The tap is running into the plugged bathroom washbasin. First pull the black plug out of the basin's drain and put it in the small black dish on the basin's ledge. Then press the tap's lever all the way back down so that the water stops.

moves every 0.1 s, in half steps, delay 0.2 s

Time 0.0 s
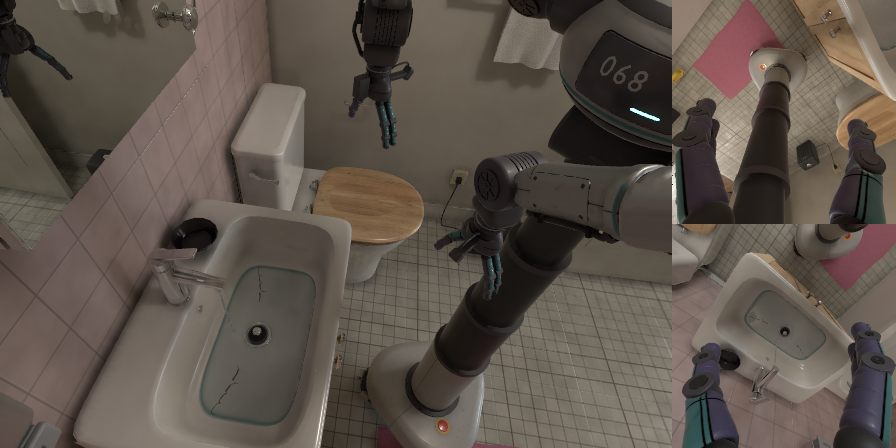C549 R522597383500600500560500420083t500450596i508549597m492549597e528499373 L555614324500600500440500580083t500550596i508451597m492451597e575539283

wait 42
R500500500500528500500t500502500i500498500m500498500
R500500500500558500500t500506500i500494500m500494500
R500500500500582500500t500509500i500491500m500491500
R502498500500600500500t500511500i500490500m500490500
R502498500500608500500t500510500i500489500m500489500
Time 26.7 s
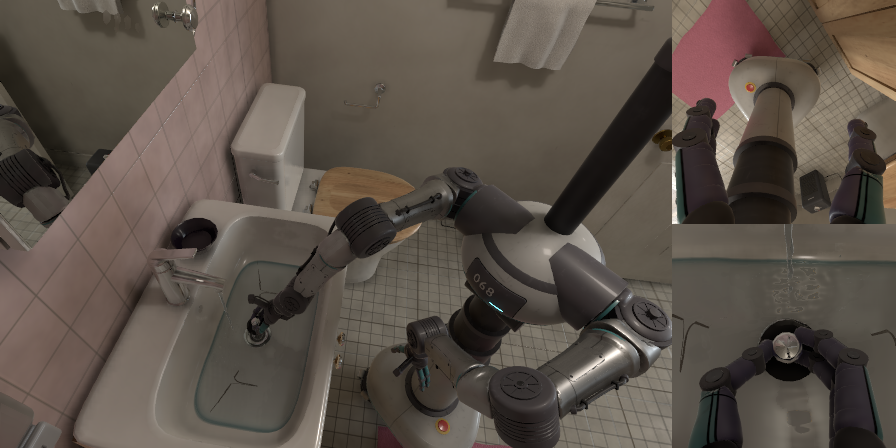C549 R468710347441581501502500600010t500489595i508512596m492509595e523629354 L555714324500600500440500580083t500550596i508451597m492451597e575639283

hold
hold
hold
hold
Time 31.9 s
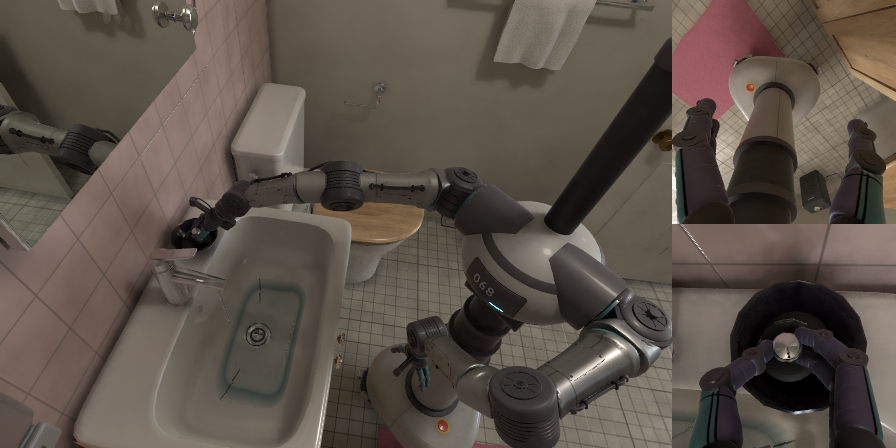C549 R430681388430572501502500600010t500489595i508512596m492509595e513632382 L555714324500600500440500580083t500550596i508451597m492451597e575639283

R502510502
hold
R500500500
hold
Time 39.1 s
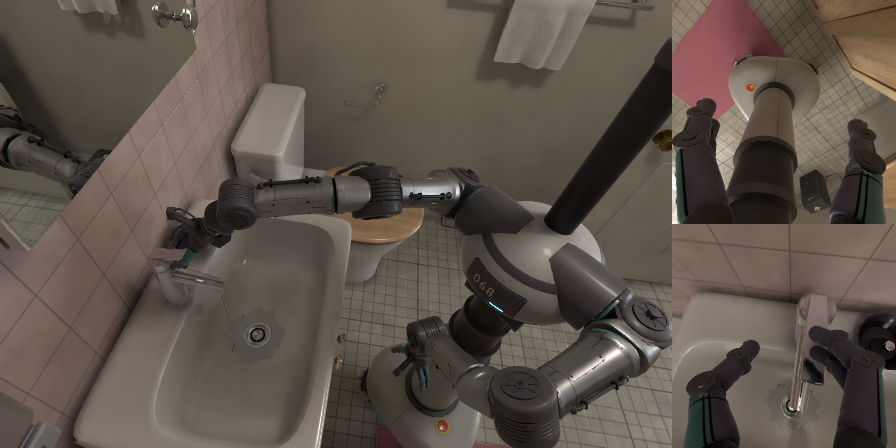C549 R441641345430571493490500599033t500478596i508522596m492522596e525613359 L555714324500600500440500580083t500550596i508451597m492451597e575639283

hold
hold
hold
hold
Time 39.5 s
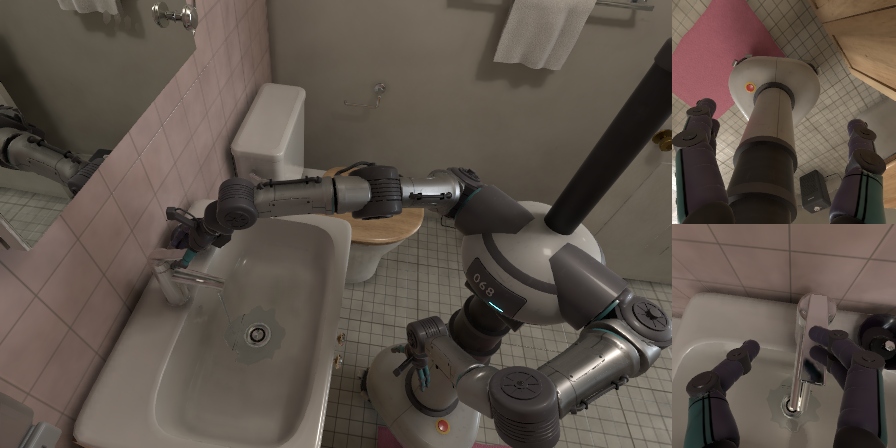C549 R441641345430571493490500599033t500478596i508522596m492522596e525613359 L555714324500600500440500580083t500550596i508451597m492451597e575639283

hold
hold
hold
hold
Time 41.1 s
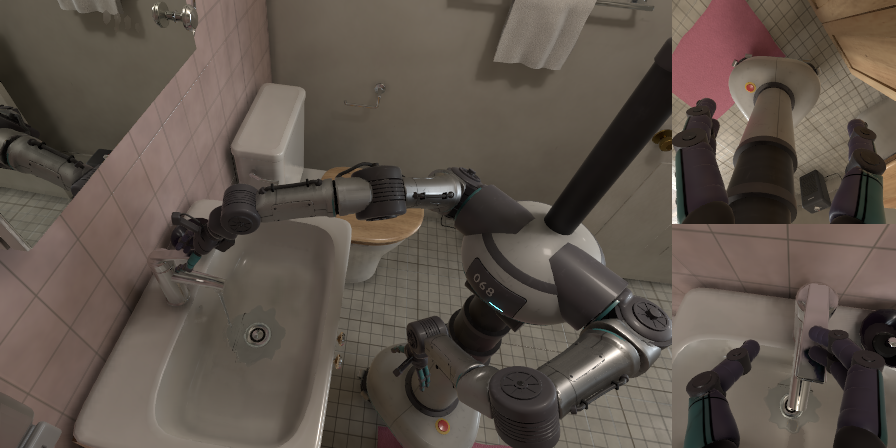C549 R441645346430571493490500599032t500478596i508522596m492522596e526612358 L556714324500600500440500580083t500550596i508451597m492451597e575639283

R500512500
R500510500m500500501
R500512500
R500516500
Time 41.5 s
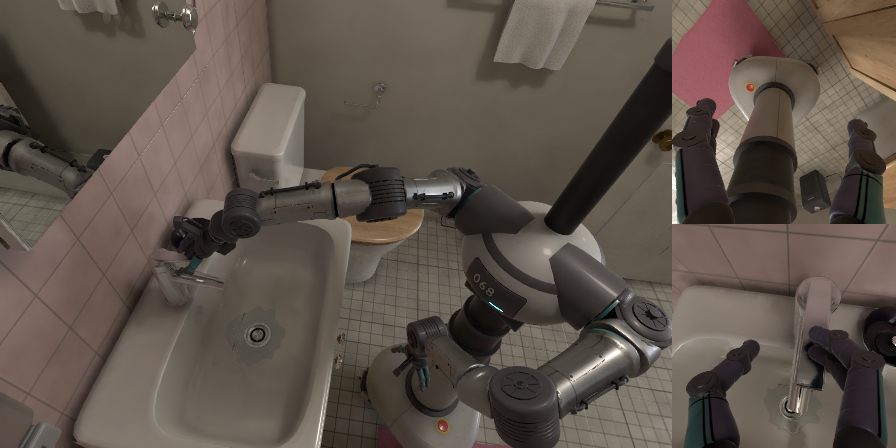C549 R442647346430571493490500599032t500478596i508522596m492522597e526612357 L556714324500600500440500580083t500550596i508451597m492451597e575639283

R500500500
hold
R498500500498500500500
hold
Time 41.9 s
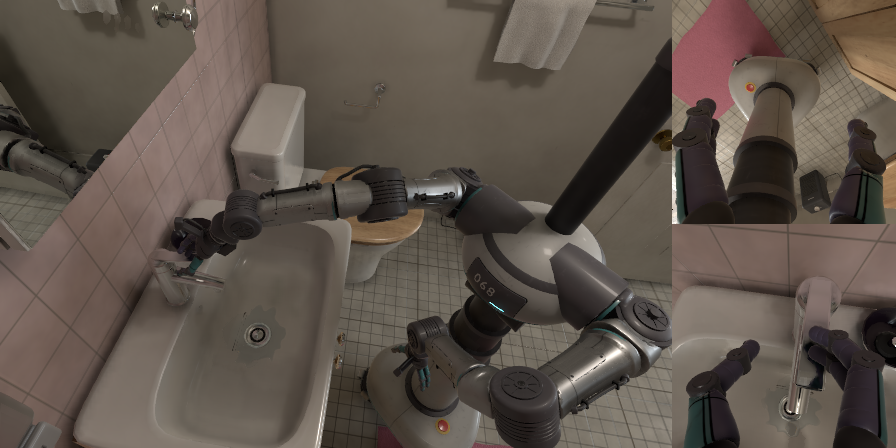C549 R442647346430571493490499599032t500478596i508522596m492522597e526612357 L556714324500600500440500580083t500550596i508451597m492451597e575639283

hold
hold
R504488500t500498500i500502501m500502500
R512474497t500495500i500505501m500506500
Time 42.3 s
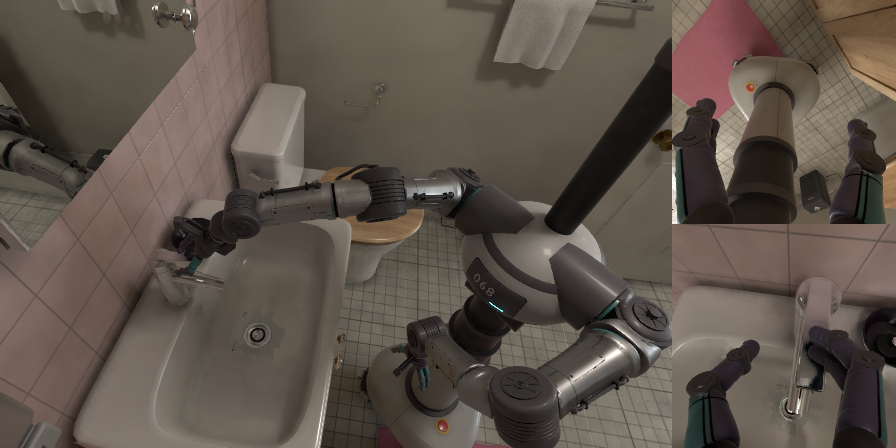C549 R441647346430571493490500599032t500478596i508522596m492522597e526612358 L556714324500600500440500580083t500550596i508451597m492451597e575639283

R532460496t500491500i500509501m500509500
R556456494t500489500i500511500m500511500
R572464491t500488500i500512500m500512500
R575478489t500488499i500512499m500512499
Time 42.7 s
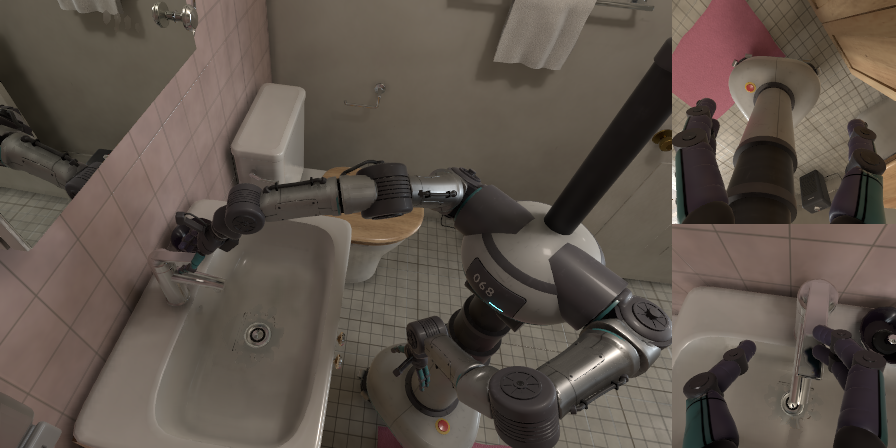C549 R444642345430571493490500599040t500474596i508526597m492526597e530608357 L555714324500600500440500580083t500550596i508451597m492451597e575639283

R566488491t500488499i500512499m500512499
R552492494t500488499i500512499m500512499
R536494497t500490500i500510500m500510500
R524496496m500506500
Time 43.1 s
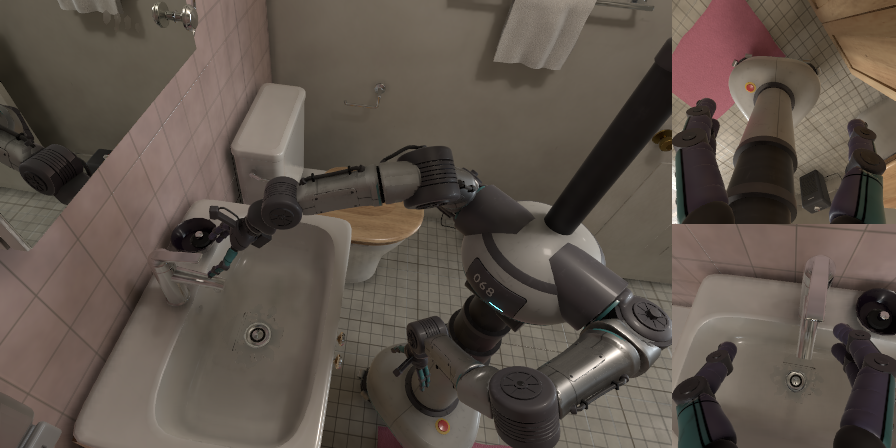C549 R459637343429571493490500599068t500460596i508539597m492539597e544597353 L556714324500600500440500580083t500550596i508451597m492451597e575639283

R512496497
R504498500
hold
hold
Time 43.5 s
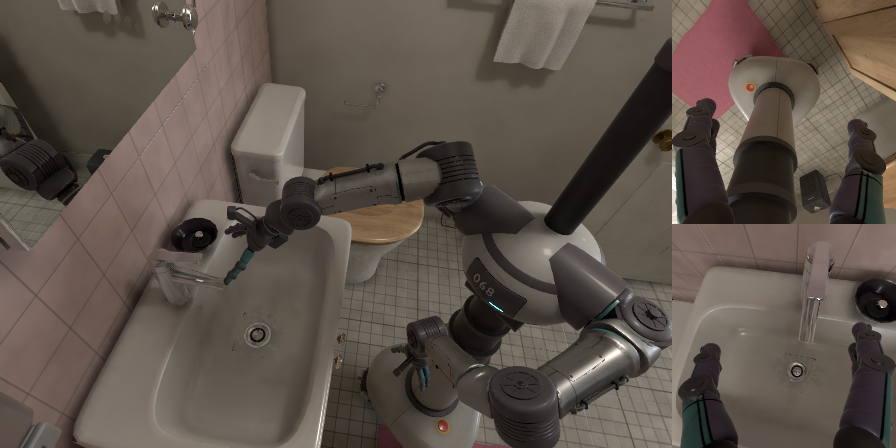C549 R465636342430571493490500599083t500450596i508550597m492549597e549594352 L556714324500600500440500580083t500550596i508451597m492451597e575639283

hold
hold
hold
hold
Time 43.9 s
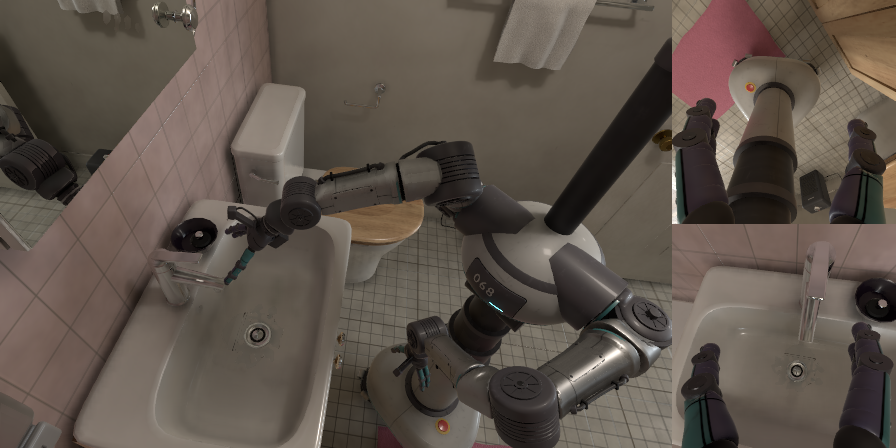C549 R465636342430571493490500599083t500450596i508549597m492549597e549594352 L556714324500600500440500580083t500550596i508451597m492451597e575639283

hold
hold
hold
hold
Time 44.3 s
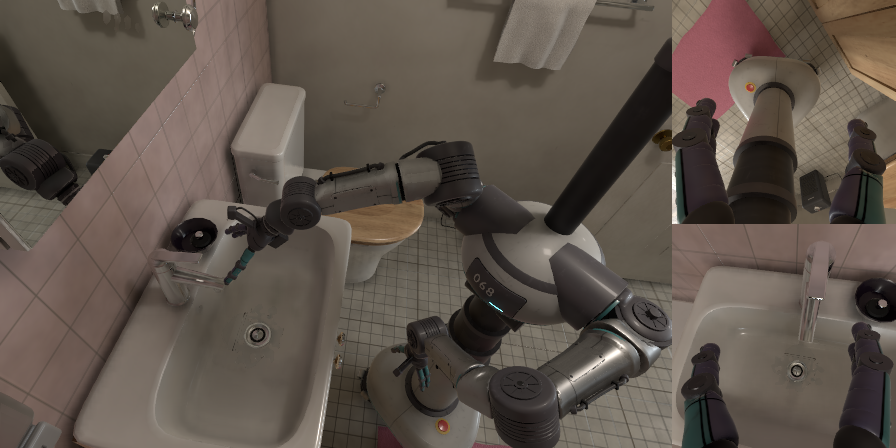C549 R465636342430571493490500599083t500450596i508549597m492549597e549594352 L555714324500600500440500580083t500550596i508451597m492451597e575639283

hold
hold
hold
hold
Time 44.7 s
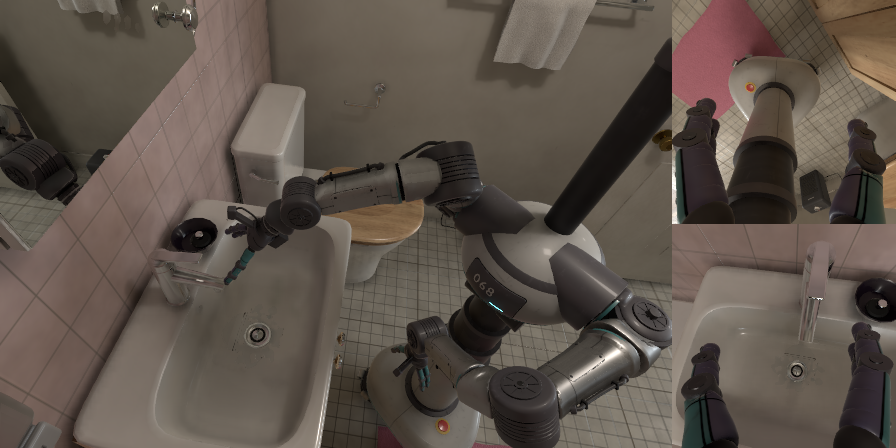C549 R465636342430571493490500599083t500450596i508549597m492549597e549594352 L556714324500600500440500580083t500550596i508451597m492451597e575639283

hold
hold
hold
hold
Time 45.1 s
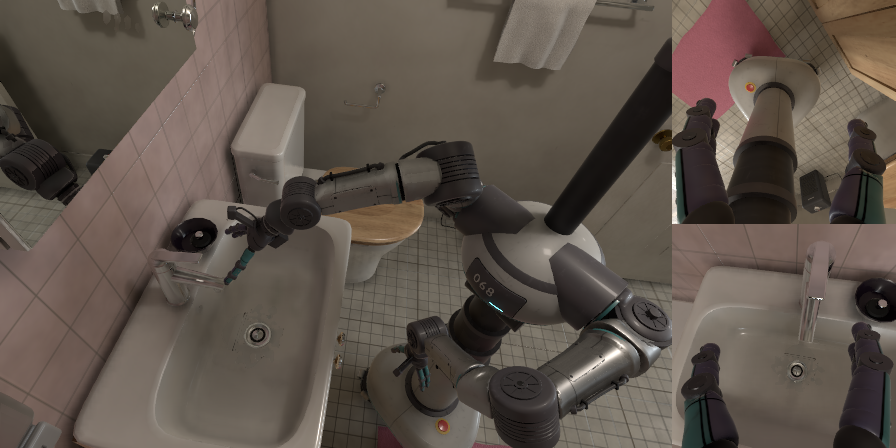C549 R465636342430571493490500599083t500450596i508549597m492549597e549594352 L555714324500600500440500580083t500550596i508451597m492451597e575639283

done
